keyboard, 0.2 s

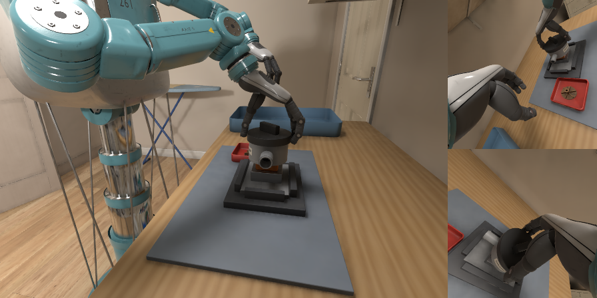R 100 161 515, -1 100 0, 96 1 -29, 94, tips 12 -11 122, 22 98 125, 3 98 126. L 119 88 786, 7 99 -9, -63 11 77, 50, tips 15 -14 125, 22 -79 125, 4 -79 125. Base. Camera 298, -1 35 94, 100 2 0

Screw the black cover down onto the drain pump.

R> r4 z2 thumb 1 -8 -4 index 0 11 -3 middle 0 11 -1
